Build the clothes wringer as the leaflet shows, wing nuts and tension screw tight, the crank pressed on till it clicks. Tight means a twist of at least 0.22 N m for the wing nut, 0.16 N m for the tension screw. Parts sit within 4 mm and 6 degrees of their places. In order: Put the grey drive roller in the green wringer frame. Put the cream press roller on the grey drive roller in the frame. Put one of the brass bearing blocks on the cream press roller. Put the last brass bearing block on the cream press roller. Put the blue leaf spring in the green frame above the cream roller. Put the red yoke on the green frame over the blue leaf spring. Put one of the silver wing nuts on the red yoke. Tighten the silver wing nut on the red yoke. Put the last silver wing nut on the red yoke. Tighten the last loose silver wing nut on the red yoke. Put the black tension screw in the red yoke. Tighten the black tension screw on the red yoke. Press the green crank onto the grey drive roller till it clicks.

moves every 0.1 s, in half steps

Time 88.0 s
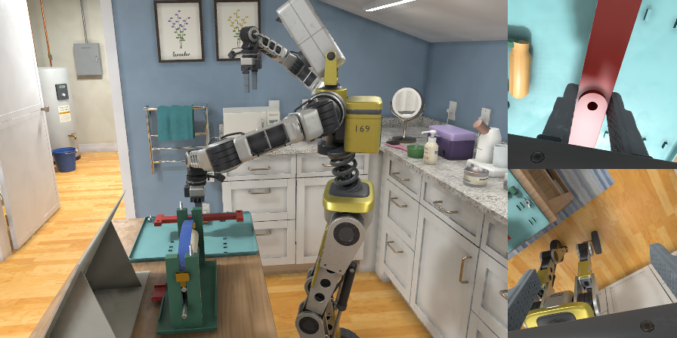C516 R496539669500600500527500596110e548517706 L447640578500600500508500400030e476566514

hold
hold
L504490492500504500500
L509480481500510500500
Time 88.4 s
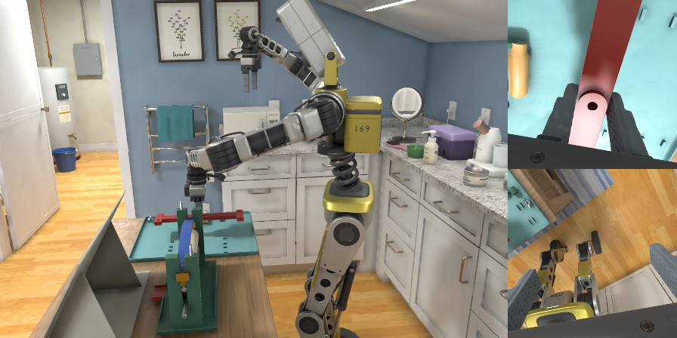C516 R495539669500600500527500596110e548517706 L448639577500600500506500400030e476566514

L514464465501518502500
L524450451500526500500
L529438437500530500500
L531432430500534500500
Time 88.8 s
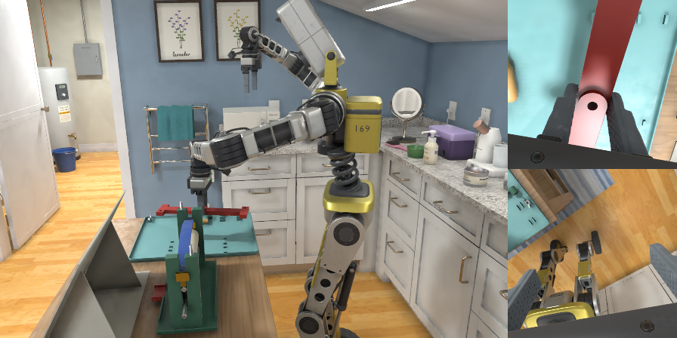C516 R495539669500600500527500596110e548517706 L453627565499600500485500401030e480560501

L533430429499536498500
L533430429499536498500
L531430428499536498500
L531430428500536500500
